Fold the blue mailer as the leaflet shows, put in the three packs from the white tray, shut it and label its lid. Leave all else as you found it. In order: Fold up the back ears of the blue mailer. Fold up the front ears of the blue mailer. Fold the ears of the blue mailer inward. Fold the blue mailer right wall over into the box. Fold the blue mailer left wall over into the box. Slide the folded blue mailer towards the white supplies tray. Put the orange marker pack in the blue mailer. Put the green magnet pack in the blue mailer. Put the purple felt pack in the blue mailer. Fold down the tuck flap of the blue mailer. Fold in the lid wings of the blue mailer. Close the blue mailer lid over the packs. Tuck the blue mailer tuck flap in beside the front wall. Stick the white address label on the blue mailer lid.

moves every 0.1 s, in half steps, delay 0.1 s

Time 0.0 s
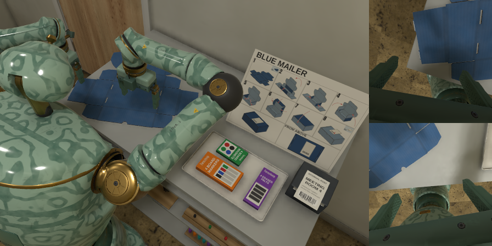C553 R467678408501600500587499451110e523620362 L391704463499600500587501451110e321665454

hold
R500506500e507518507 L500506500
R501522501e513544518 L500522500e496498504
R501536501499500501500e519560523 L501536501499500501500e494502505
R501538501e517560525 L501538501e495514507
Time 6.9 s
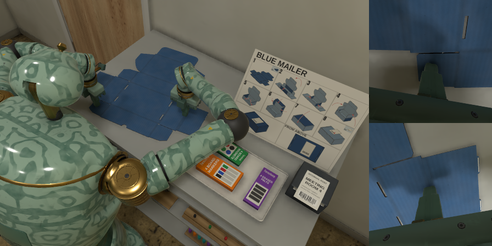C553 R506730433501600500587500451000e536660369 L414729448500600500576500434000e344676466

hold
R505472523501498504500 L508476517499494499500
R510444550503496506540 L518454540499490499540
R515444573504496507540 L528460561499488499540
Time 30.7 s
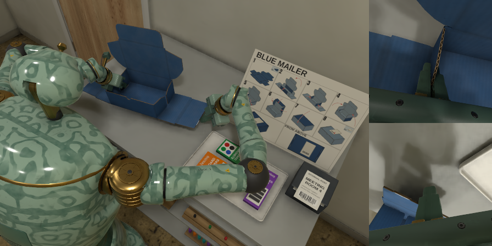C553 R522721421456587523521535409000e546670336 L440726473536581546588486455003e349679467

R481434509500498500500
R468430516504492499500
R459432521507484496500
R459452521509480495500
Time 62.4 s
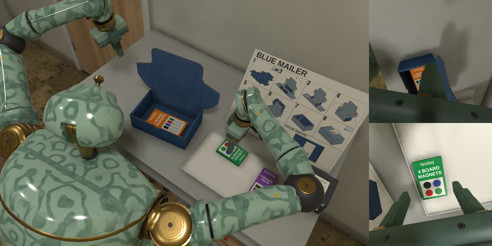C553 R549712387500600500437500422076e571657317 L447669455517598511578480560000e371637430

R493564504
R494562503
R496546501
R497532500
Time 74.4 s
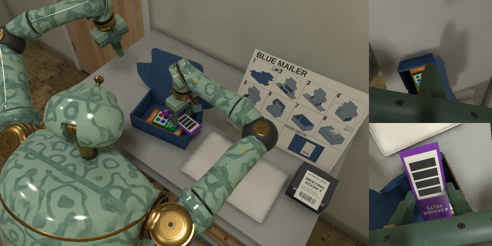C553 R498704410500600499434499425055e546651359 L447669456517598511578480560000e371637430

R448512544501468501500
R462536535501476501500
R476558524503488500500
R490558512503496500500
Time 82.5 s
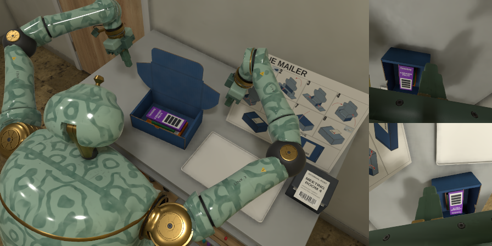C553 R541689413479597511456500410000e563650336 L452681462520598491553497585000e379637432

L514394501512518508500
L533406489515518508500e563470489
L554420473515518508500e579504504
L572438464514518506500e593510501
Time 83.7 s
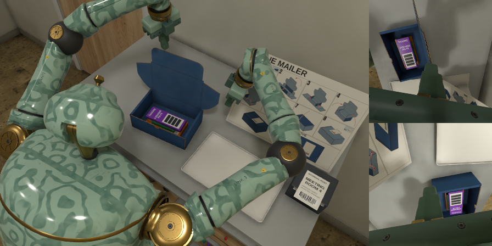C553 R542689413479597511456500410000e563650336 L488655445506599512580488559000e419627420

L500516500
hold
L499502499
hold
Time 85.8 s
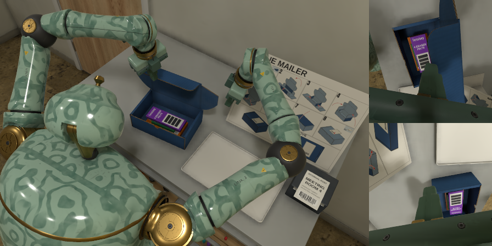C553 R542689413479597511456500410000e563650336 L478673425510598519579481558000e400624425

L501516504
L500464503
L498430513
L493422525499498499500
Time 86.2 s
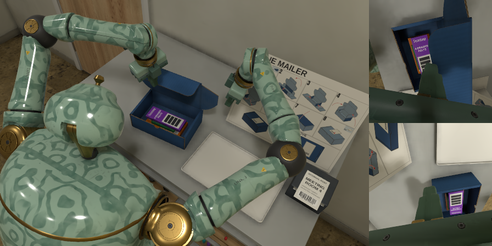C553 R542689413479597511456500410000e563650336 L478672426510598518579481558000e400622423

L466448539492492497500
L436478548487486495500
L421494550485484495500
L420500549485486495500
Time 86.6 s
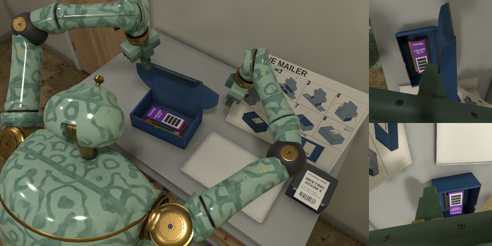C553 R541689413479597511456500410000e563650336 L468663435511599512574483565000e388623424

L420502549486486497500
L426506549486484497500
L440524552485484495500
L458546555483482494500
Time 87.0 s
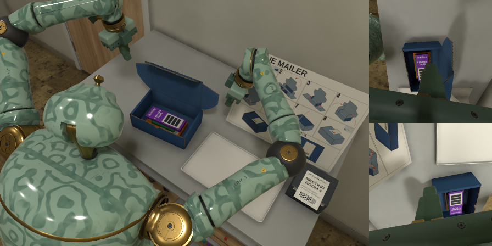C553 R541689413479597511456501410000e563650336 L451665447515599502565489575000e374629427

L485564549485482495500
L508578544485484495500
L519582539485484495500
L521576535487486495500
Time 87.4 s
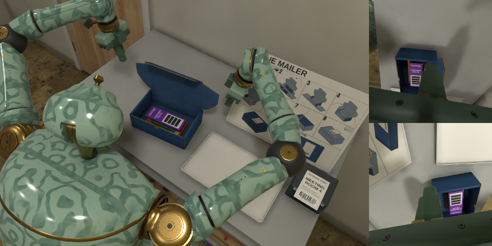C553 R542689413479597511456501410000e563650336 L449680458519598492554497584000e374640432

L513544520494492497500
L505514506
hold
hold
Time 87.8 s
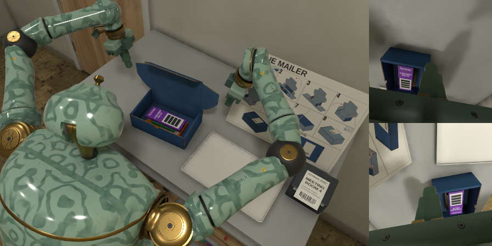C553 R541689413479597511456500410000e563650336 L451689462521597488550499587000e376643434

R485500513 L517498501
R475500526 L530498503
R475500523 L530500497
R477498513 L520498490
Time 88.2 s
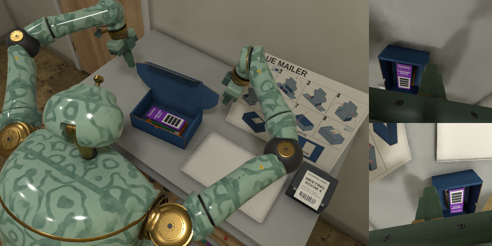C553 R538689416479597511456500410000e560650340 L455689462521597488550500587000e380642434

R480498499 L509496483
R483498491 L501498480
R479498486 L501498475
R478500482 L498500472
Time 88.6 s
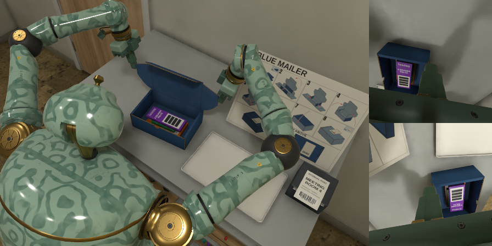C553 R535689416480597511455501411000e561650340 L457689459520597489550499587000e379642434

R471500477 L499500463
R466500477 L499500457
R456500478 L506500451
R451502482 L512502448
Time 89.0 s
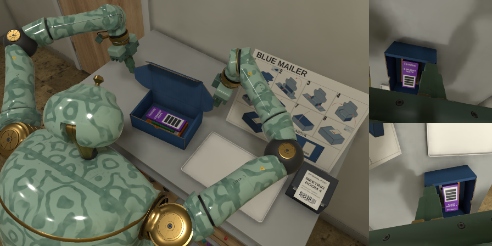C553 R529689411480597511455501410000e562650337 L456689452521597489550499587000e376641433

R445502493 L524502449
R449500506 L533500459
R475500523 L533500492
R503498538501500501538 L530498524499500499538
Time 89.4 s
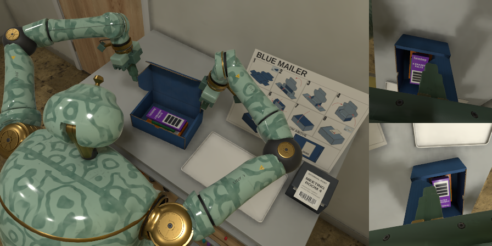C553 R519690411479597511456501410000e560650341 L462689443521597489550499587000e380639433

R515500543 L527498538
R518500538501500501540 L522500536500500500540
R510498520500500500538 L513498520500500500538
hold
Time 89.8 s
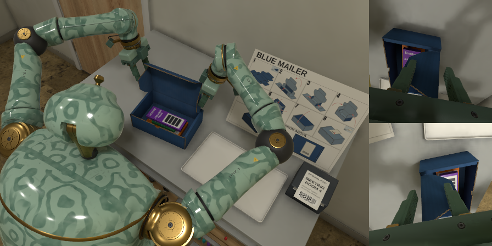C553 R522690420479597511456500410062e557650346 L467689450521597488550500586065e387640434

hold
hold
hold
R489500502508488506491 L505500490500512492488
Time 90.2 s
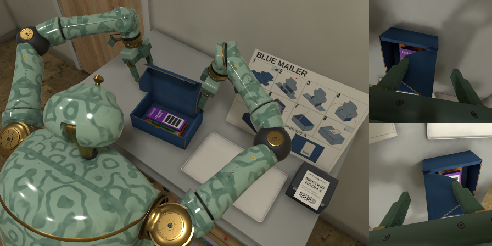C553 R522690420479597511456501410076e557650346 L467689451521597488550500586076e387640434

R477502505515474511500 L512502481499526482500
R471500507518470511500 L521500478500530479500
R468498510518470511493 L525498480501528477493
R474496516521472511500 L526496484501528477500
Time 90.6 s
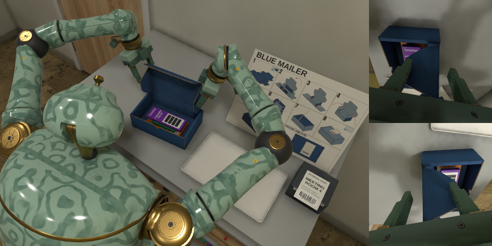C553 R517690421470594516473508404060e558654346 L471689447530594484565492576057e384645436

R479496519521474511484 L526496490502528479487
R491496514514482509500 L519496497501518483500
R497498506511492506479 L507498499501508489479
R493504493519498497500 L496504490512502486500
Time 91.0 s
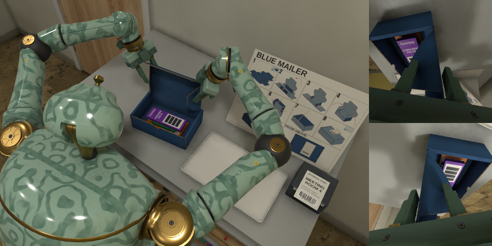C553 R514689425460589521489518402032e559658346 L475689446540589479575482564033e384650437

R490512477526500487500 L487512480525500483500
R486516472530502483500 L484516474530500483497
R487520474530502483500 L484518474532500484500
R490522477530500483500e523526460 L486522475530500483500
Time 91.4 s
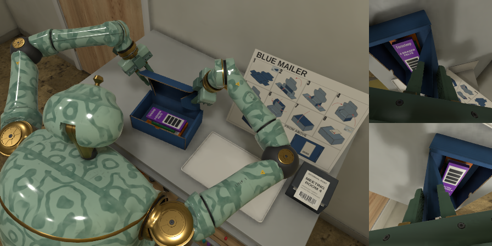C553 R512692420468586540491539408024e565661336 L473691442550586495572461558023e372652436

R493524477530500483500 L484524477529500484503
R497530470522500488500 L475532479520500490500
R502538463509502492522 L468536480510500493520
R509540468496508484500 L467538476
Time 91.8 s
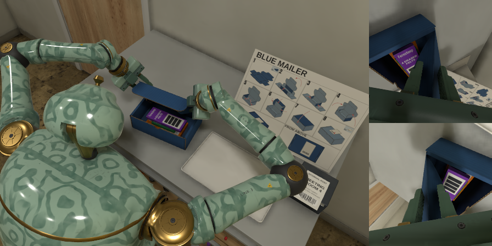C553 R510697414477580556497557418025e569666328 L468697437559580511567444549041e362657434

R512538475488512478523 L473534473500500500519
R508520485491508484500 L484532485
L496526496
R501502499 L500516500
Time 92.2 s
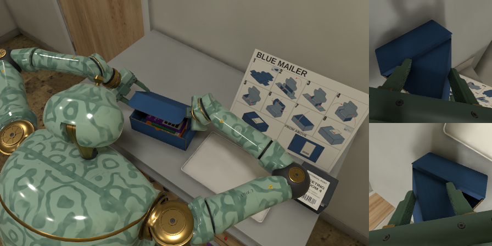C553 R512704410489584553498553415055e568664329 L464704433560579512566442548067e358661433

hold
hold
R505458479496514498494 L500514500501500501500
R508416458492526497500 L500522500
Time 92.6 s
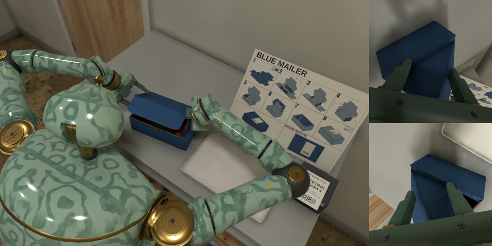C553 R512703409490585552497552415054e568662329 L464705433560579512566443548067e358661433

R491404446490530495500
R471416448489532494500 L500520503
R449430465489532494500
R431446484489534494500
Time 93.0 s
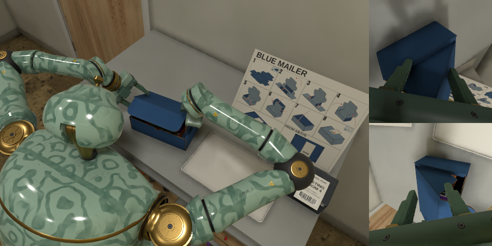C553 R509683398505588547478547415049e563645333 L464705433560579512566442548064e358662433

R416472512487534495500
R412498534490528495500 L500518503
R429526535494516497500
R452542525
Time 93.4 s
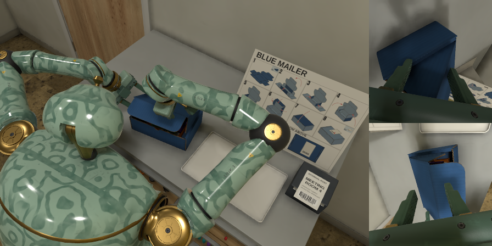C553 R491679402519590538461543418049e545635351 L464706433560579511566443549064e358662433

R481544518
R498538513
R504532510
R504530510
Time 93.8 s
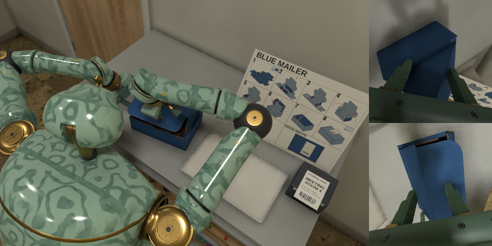C553 R487688405519591538461542418050e544640356 L464706433560579511566443549064e358662433

R506532513
R508536517
R512536522
R512532525
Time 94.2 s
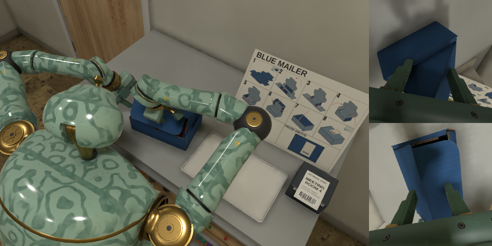C553 R489695407519591538461542418050e545644357 L464706433560579511566443549063e358661433

R508534515
R503534506
R497532497
R496528490
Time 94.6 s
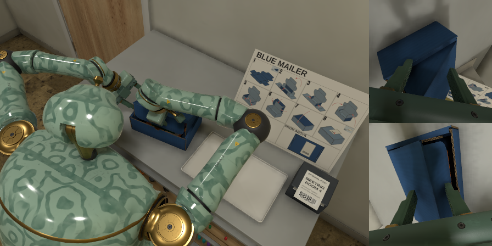C553 R489702409518591537461542418050e545648358 L464706433560579511566443549063e358661433

R491522481
R487518471
R486520470
R488526475
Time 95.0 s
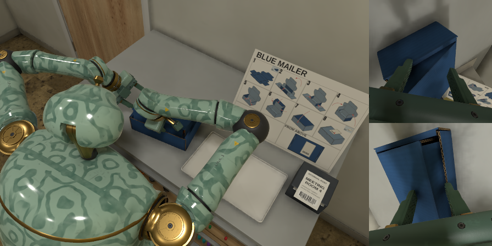C553 R487707404519590539461543419050e545650359 L464706433560579511566443549063e358661433

R494528487
R496526496
R499522499
R500518500
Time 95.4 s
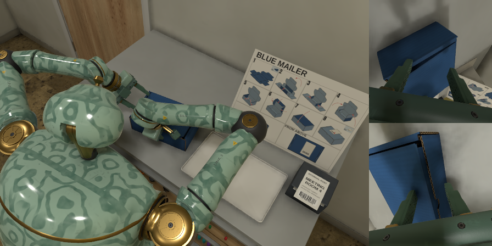C553 R486712401519590538461543418050e544653361 L464706433560579511566443549063e358661433

R501512501
R501500501 L500510503504500504500
R506468497496490496500 L493478504513500515500
R515438492495476491486 L480444505524500527471
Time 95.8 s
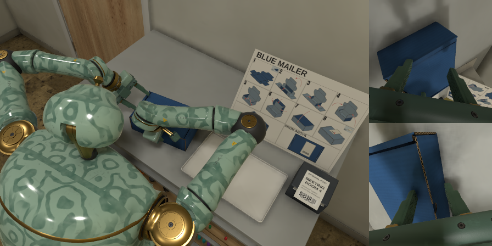C553 R486713401519591538462542418049e545651360 L464705433558581512568444548065e360659433

R535434487495472488500 L450430505531498531500
R556448487495474488500e542474445 L429448502528498531500
R564456490495474488500 L450474505516498521500
R563462492495474488500 L483492505
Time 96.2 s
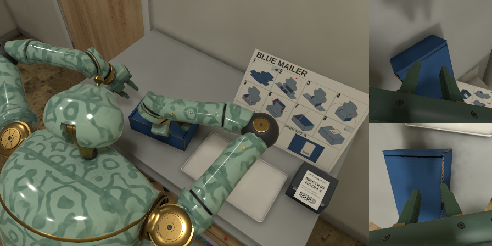C553 R495700399518591538483541410035e553644348 L453693434540587529578451538035e359648430

R539476492
R513490496499496499500
R500498500
hold
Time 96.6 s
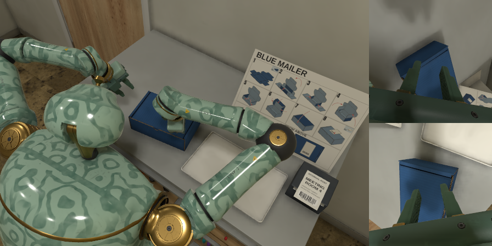C553 R502696398518591538493540408035e556642343 L452693434538587530579452538035e359648430

hold
hold
B498502500
B494508499
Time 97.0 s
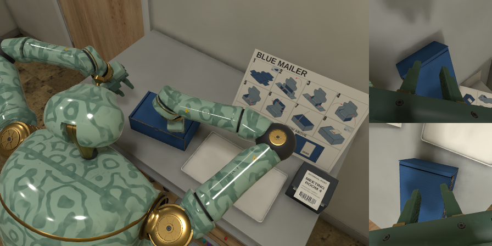C553 R502696398518591538493540408035e555642343 L452693434538588530579452539035e359648430

B488515498
B481523497
B476530496
B473534496
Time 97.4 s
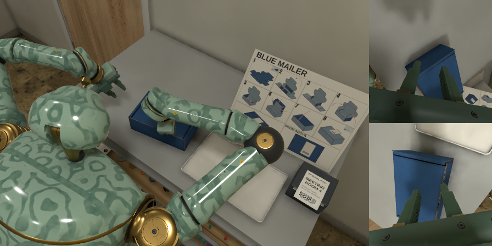C553 R490696395519591538492540408035e544642340 L441693432538587529579452538035e348648429

B470538495
B468539495
B468539495
B471537496
